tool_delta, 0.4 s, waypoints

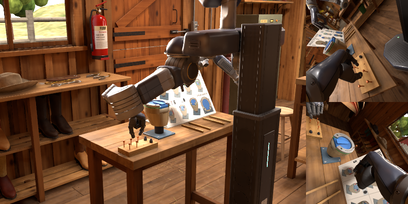R 155 382 1732, -9 99 10, -99 -10 4, 0, tips 21 44 80, 18 48 125, 7 44 74, -10 40 66, -22 39 60. L -75 507 1400, -4 99 15, -74 7 -67, 11, tips 15 -28 125, 15 -66 125, 7 -43 74, -10 -40 66, -21 -39 60. Base. Camera 1394, 0 25 97, 100 1 0

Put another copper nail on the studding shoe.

R500500500500500499500t500500500i500500500m500500500r500500500l500500500 L504502530499499500500t500500499i500500500m500500500r500500500l500500500 B501500500
